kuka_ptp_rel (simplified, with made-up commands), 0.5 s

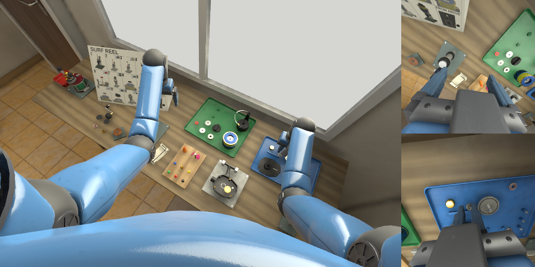R joints 15 17 71 0 -88 4, 521 -339 45, 0 -1 -100, -33 -94 1, 18. L joints 2 32 78 0 -110 -2, 616 235 217, 0 0 -100, 0 -100 0, 94. Torso joints 788. Base. Camera 96 8 896, 48 6 -87, 12 -99 0

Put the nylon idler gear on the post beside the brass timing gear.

R: PTP_REL {A1 0.16, A2 0.46, A3 -3.64, A4 -0.01, A5 3.18, A6 -0.14}
